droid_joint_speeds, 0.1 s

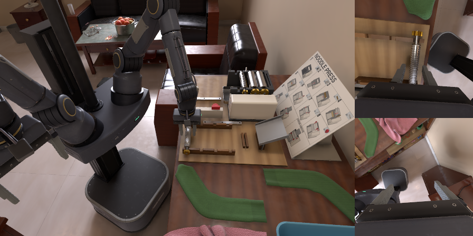R joints 49 1 36 80 -20 94 -16, 363 -406 394, 0 0 -100, 0 -100 0, 110. L joints -19 43 -5 109 -27 36 -26, 428 102 63, 0 0 -100, -90 -44 0, 44. Torso joints 509. Base. Camera 766 -461 786, -41 59 -69, 85 52 -6

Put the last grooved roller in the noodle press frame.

[0.00, 0.00, 0.00, 0.00, 0.00, 0.00, 0.00, 0.00, 0.01, 0.13, -0.04, 0.01, -0.04, -0.14, 0.04, 0.60, 0.000, 0.000, 0.000, 0.00]
